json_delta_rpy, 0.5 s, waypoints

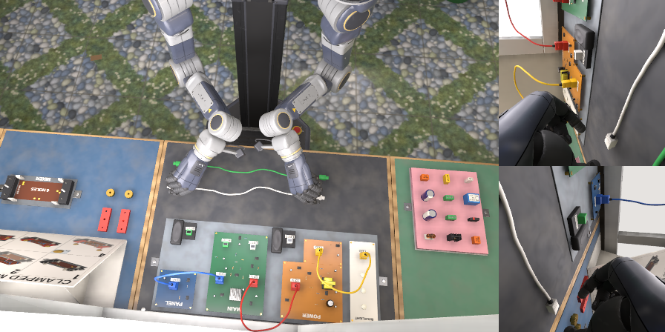R 428 -203 49, -1 -74 -67, 100 -2 0, 24, tips 15 20 125, 16 74 126, 6 43 75, -10 40 66, -22 39 60. L 422 205 49, 7 74 -66, -99 10 0, 24, tips 16 -20 125, 15 -74 126, 6 -44 74, -10 -40 66, -21 -39 59. Base. Camera 789 63 1092, -38 -5 -92, -9 100 -1

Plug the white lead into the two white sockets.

{"right": {"position": {"x": 1.2, "y": 0.3, "z": -7.9}, "rotation": {"roll": 0.1, "pitch": -0.1, "yaw": 0.1}, "thumb": {"thumb_x": 0.1, "thumb_y": 0.5, "thumb_z": -0.4}, "index": {"index_x": -0.1, "index_y": 0.0, "index_z": 0.0}, "middle": {"middle_x": -0.1, "middle_y": 0.2, "middle_z": -0.4}, "ring": {"ring_x": -0.8, "ring_y": 0.1, "ring_z": -0.4}, "little": {"little_x": 0.2, "little_y": 0.0, "little_z": 0.1}}, "left": {"position": {"x": -0.4, "y": -0.3, "z": -8.4}, "rotation": {"roll": -0.2, "pitch": 0.0, "yaw": 0.0}, "thumb": {"thumb_x": 0.6, "thumb_y": -0.5, "thumb_z": -0.2}, "index": {"index_x": 0.0, "index_y": 0.2, "index_z": 0.0}, "middle": {"middle_x": 0.0, "middle_y": -0.2, "middle_z": 0.1}, "ring": {"ring_x": -0.3, "ring_y": -0.2, "ring_z": -0.2}, "little": {"little_x": 0.2, "little_y": 0.1, "little_z": -0.1}}, "base": {"forward": 0.3, "left": -0.3, "turn_left": 0.0}}
